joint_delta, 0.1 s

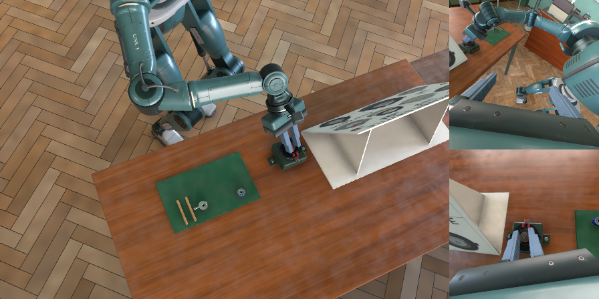R joints 72 42 -73 93 -134 79 63, 613 -240 930, 56 -14 -82, -23 -97 1, 18. L joints 68 44 -38 105 -54 89 -28, 383 97 1143, -25 -80 -54, -97 18 18, 110. Torso joints 368. Base. Camera 716 -760 1918, -22 36 -91, 79 61 5

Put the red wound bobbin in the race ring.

R499500500498500498499515 L500500500499500500500500
